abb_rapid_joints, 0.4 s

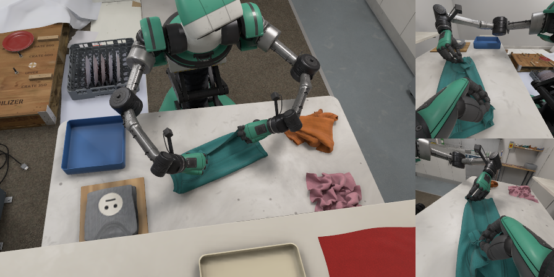R joints 102 32 -62 56 115 -98 -41, 617 -147 52, -45 10 -89, 21 98 0, 0, tips 15 45 122, 21 57 126, 5 55 125, -13 50 122, -28 52 109. L joints 95 40 -65 84 123 -87 -23, 520 77 43, -58 -12 -81, -20 98 0, 0, tips 17 -46 121, 22 -59 125, 4 -54 124, -13 -53 122, -28 -55 109. Torso joints 60. Base. Camera 1168 -263 1093, -51 15 -85, 25 97 2
T_ROB_R: MoveAbsJ [101.8,32.0,-62.1,56.4,114.7,-98.1,-40.9], vmax, fine, tool0;
T_ROB_R: g_MoveTo 0.0;
T_ROB_R: Set_thumb [14.7,45.3,122.1];
T_ROB_R: Set_index [21.1,57.3,125.6];
T_ROB_R: Set_middle [4.6,54.8,124.7];
T_ROB_R: Set_ring [-12.5,50.3,122.0];
T_ROB_R: Set_little [-27.5,52.1,109.1];
T_ROB_L: MoveAbsJ [95.1,40.1,-65.0,84.2,122.5,-87.3,-23.1], vmax, fine, tool0;
T_ROB_L: g_MoveTo 0.0;
T_ROB_L: Set_thumb [16.7,-46.0,121.4];
T_ROB_L: Set_index [21.7,-58.9,125.1];
T_ROB_L: Set_middle [4.3,-54.5,123.7];
T_ROB_L: Set_ring [-12.5,-53.0,121.8];
T_ROB_L: Set_little [-28.0,-54.8,109.0];
Set_torso [60.4];
Set_base [0.0,0.0,0.0];

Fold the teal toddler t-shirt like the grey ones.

T_ROB_R: MoveAbsJ [104.2,26.6,-62.7,47.4,113.6,-100.7,-45.1], vmax, fine, tool0;
T_ROB_R: g_MoveTo 0.1;
T_ROB_R: Set_thumb [18.9,70.0,109.0];
T_ROB_R: Set_index [19.8,39.5,118.3];
T_ROB_R: Set_middle [4.9,46.8,120.7];
T_ROB_R: Set_ring [-12.5,50.7,122.0];
T_ROB_R: Set_little [-27.1,52.7,109.0];
T_ROB_L: MoveAbsJ [95.9,39.0,-65.1,81.9,122.1,-88.6,-23.5], vmax, fine, tool0;
T_ROB_L: Set_thumb [18.8,-68.1,109.5];
T_ROB_L: Set_index [20.1,-41.8,118.1];
T_ROB_L: Set_middle [4.7,-49.0,121.0];
T_ROB_L: Set_ring [-12.5,-53.5,121.7];
T_ROB_L: Set_little [-27.9,-54.7,109.0];
Set_base [0.0,-0.1,0.0];
